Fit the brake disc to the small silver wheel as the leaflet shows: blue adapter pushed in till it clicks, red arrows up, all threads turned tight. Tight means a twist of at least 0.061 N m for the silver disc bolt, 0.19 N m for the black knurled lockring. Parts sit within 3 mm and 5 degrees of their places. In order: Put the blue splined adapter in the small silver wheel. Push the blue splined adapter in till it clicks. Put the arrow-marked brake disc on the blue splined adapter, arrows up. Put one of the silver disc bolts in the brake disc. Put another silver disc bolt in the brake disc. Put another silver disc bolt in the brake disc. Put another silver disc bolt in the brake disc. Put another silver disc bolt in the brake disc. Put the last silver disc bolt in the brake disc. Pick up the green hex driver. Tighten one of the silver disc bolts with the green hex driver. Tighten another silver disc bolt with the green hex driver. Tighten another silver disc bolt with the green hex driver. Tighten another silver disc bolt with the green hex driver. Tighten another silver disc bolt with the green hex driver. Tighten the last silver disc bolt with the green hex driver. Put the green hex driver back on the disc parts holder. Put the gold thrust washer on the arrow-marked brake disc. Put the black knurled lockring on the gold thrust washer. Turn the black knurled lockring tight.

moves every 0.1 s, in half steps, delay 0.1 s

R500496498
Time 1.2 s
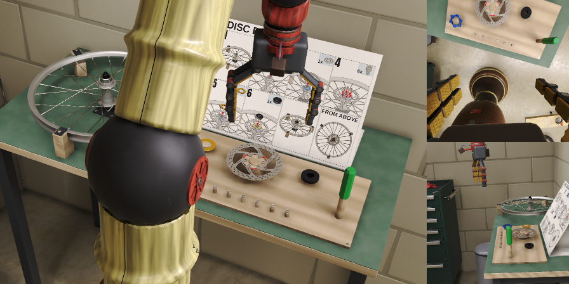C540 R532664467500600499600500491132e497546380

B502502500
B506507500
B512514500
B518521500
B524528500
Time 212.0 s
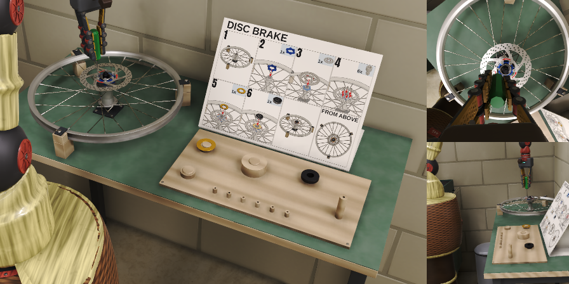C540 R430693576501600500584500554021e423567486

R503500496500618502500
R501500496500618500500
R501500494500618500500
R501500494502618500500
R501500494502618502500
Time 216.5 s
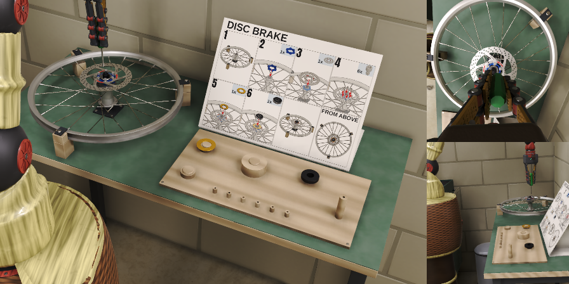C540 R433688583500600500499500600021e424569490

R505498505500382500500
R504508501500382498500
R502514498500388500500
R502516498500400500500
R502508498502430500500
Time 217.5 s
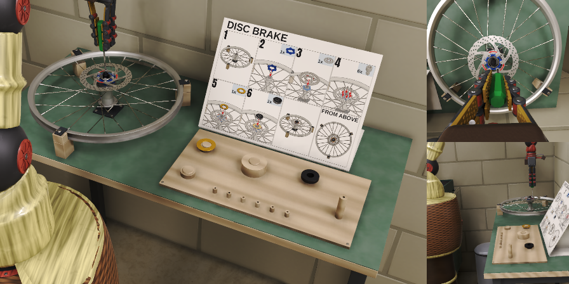C540 R434692584500600500409500541021e424571491

R502498498
R504498499
R504500499
R502502498
R500504498
R500504498500508500500
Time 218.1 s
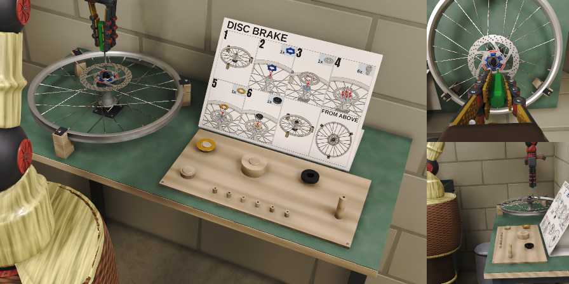C540 R434693585500600500409500541021e425572492

R503502496500550500500
R503504496500596500500
R503504496500622500500
R503504496500628500500
R503502494500628502500
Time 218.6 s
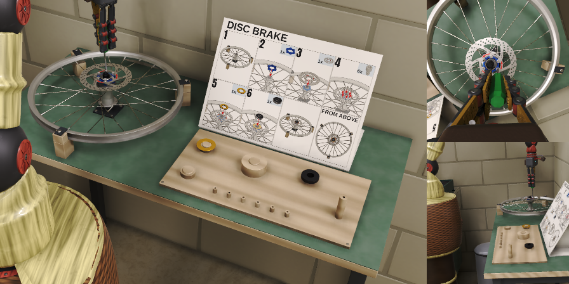C540 R434693585500600500453500588021e425572492

R503500494502628500500
R501500494500628500500
R501500496500628500500
R501500496500628502500
R501500496500628502500
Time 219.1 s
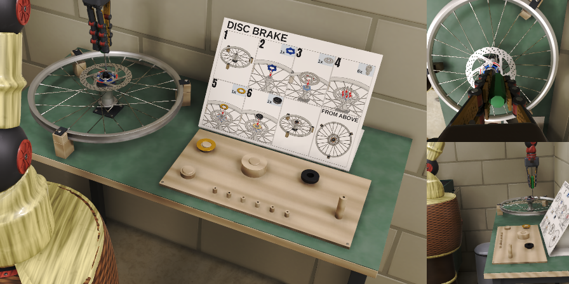C540 R434693584500600500549500587021e425572492

R501500496500628502500
R500500498500628500500
R501500496500628500500
R501500496502628500500
R501500496502628500500
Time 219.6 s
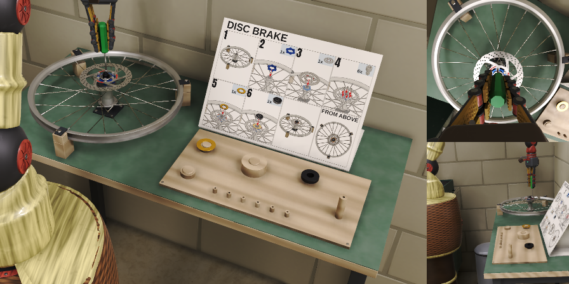C540 R434693584500600500599500483021e425572492

R501500496500630500500
R502500498500630502500
R503500496500628502500
R501500496500628500500
R501500496500628500500
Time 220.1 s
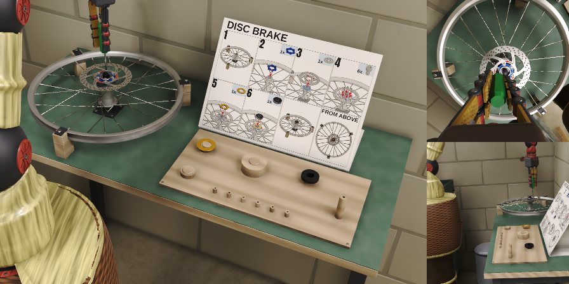C540 R434693584499600500538500407021e425572492

R501500496500628500500
R503500496500628500500
R501500496498628500500
R501500496498620500500
R501500496500578500500
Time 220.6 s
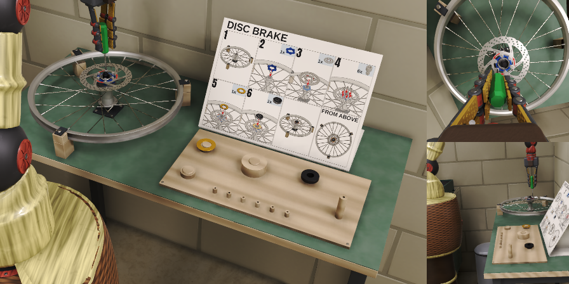C540 R434693584500600500433500426021e425571492

R501500496500532500500
hold
hold
R500494498
R500488498500492502500
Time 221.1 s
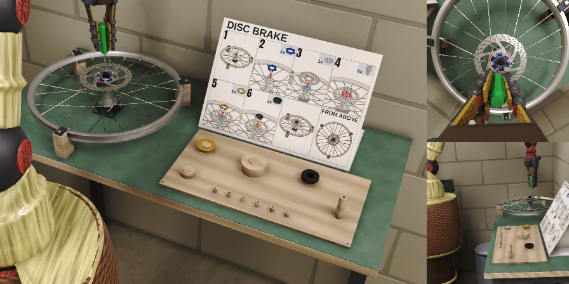C540 R434693584500600500412501453021e424572492

R500486498500450500500
R501488496500404500500
R501494494500378500500
R501496496500374500500
R503498496500374500500
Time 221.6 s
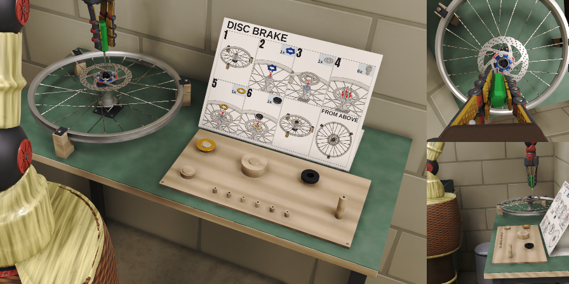C540 R434692584500600500449500414021e424571491

R503498496500372500500
R503498496500372500500
R503496496500372500500
R503496496500374500500
R503496496500374500500
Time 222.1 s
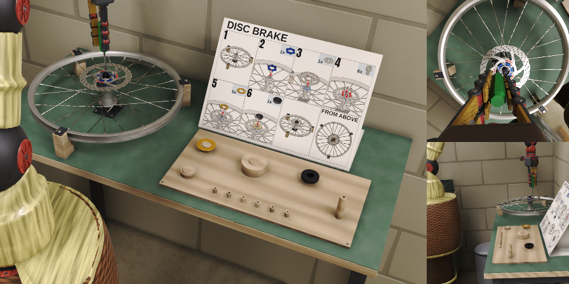C540 R434692584500600500555500417021e424571491

R503496496500372500500
R505496497500372498500
R504496499500372498500
R502496498500372500500
R502498498500372500500
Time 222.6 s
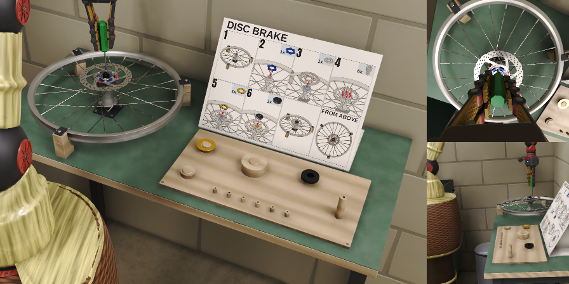C540 R434692584500600500599500513021e425571491

R502498498500374500500
R502496498500374500500
R502496500500372500500
R502496500502372500500
R500498498502372500500
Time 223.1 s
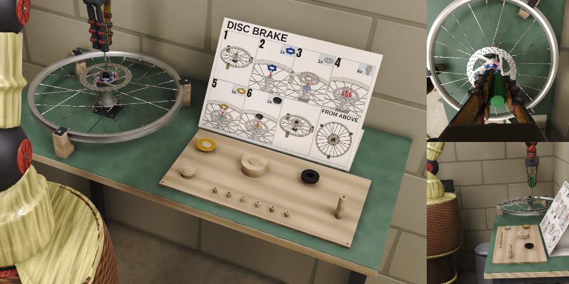C540 R435692584500600499520501598021e425571492

R500496498500374500500
R500496498500372500500
R500496500500372500500
R500498498502380500500
R500500498502422500500
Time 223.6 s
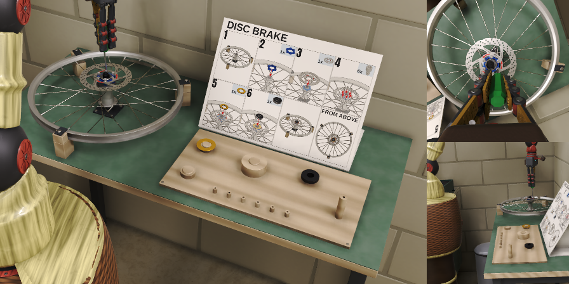C540 R434692585500600500421500561021e425572492

R501500496
R501502496
R500502498500508500500
R502502498500548500500
R502500498500596500500
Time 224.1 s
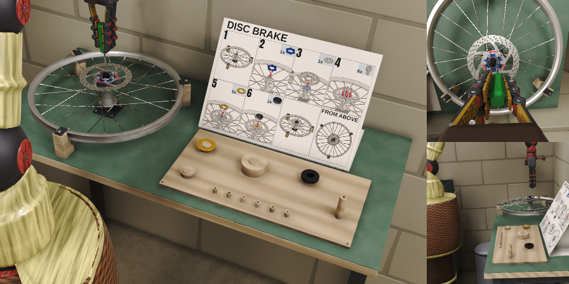C540 R434693584500600500410500543021e425572492

R503500496500622500500
R503500496500628500500
R503500496500628502500
R503500494500628502500
R501500496500628500500
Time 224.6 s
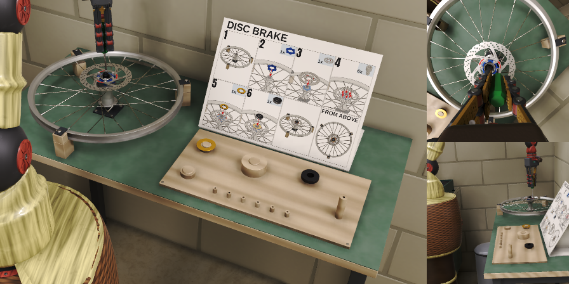C540 R434693584500600500484500599021e425572492

R501500496500630500500
R501500496500630500500
R501500496500628502500
R501500496500628502500
R501500496500628502500
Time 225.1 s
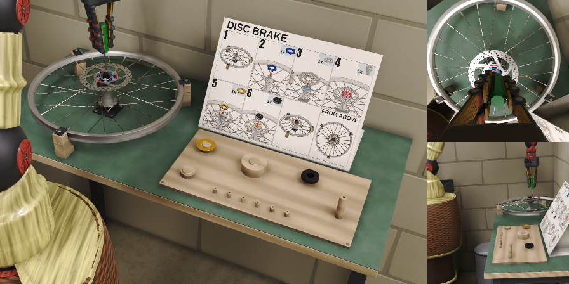C540 R434693584500600500582500557021e425572492

R501500496502630500500
R501500496502630500500
R501500496500628500500
R502500498500628502500
R503500496500628502500
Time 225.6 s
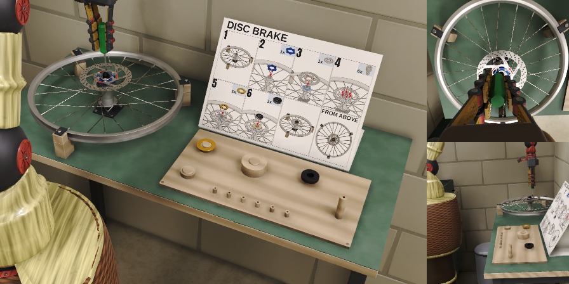C540 R434693584500600500581500442021e425572492

R501500496502628500500
R501500496500628500500
R501500496500628500500
R503500496500628502500
R501500496500628500500
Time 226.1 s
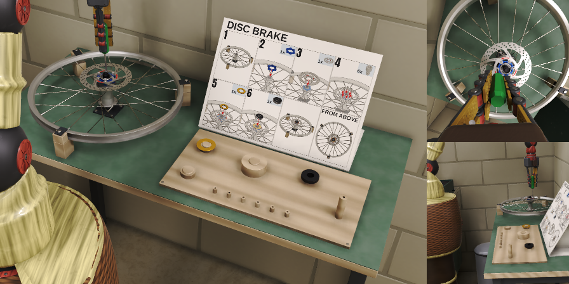C540 R434693584500600500494500400021e425572492

R501500496500628500500
R501500496500620500500
R501500496500578502500
R503500496498532502500
hold
